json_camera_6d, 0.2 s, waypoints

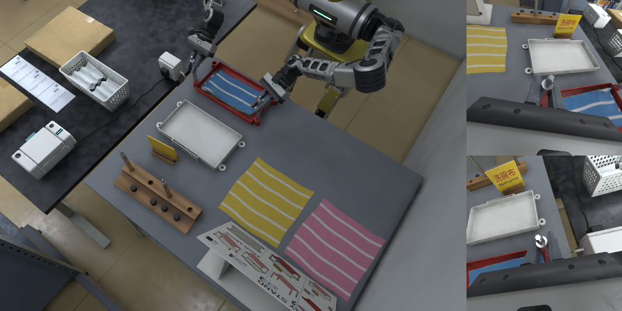R -165 -344 1421, -45 82 35, -79 -55 28, 15. L 84 -179 1334, -68 67 31, -55 -74 38, 15. Base. Camera 1236, -1 -45 -89
{"right": {"position": [-0.165, -0.344, 1.421], "rotation": [-0.426, 0.148, -0.892, -0.787, -0.548, 0.285], "gripper": 0.015}, "left": {"position": [0.084, -0.179, 1.334], "rotation": [-0.482, -0.082, -0.872, -0.555, -0.742, 0.376], "gripper": 0.015}, "base": [0.000, 0.000, 0.000]}

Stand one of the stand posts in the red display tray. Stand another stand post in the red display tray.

{"right": {"position": [-0.165, -0.342, 1.424], "rotation": [-0.422, 0.153, -0.894, -0.787, -0.552, 0.277], "gripper": 0.000}, "left": {"position": [0.086, -0.178, 1.338], "rotation": [-0.482, -0.081, -0.872, -0.556, -0.741, 0.376], "gripper": 0.000}, "base": [0.001, 0.000, 0.000]}
